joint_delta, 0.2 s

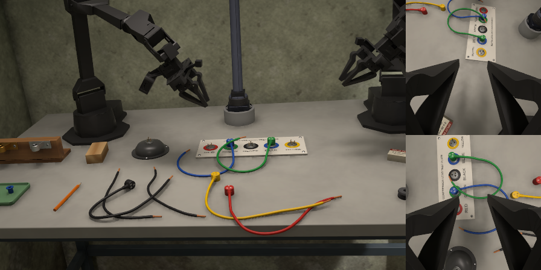R joints 49 7 98 28 55 129, 298 -71 169, -5 53 -85, 100 -1 -7, 36. L joints 10 -24 131 48 72 89, 270 285 195, -3 -71 -70, -100 -4 8, 36. Camera 1382 81 511, -92 -14 -37, -11 99 -9

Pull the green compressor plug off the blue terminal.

R539576418513535418501 L488540520485517377500
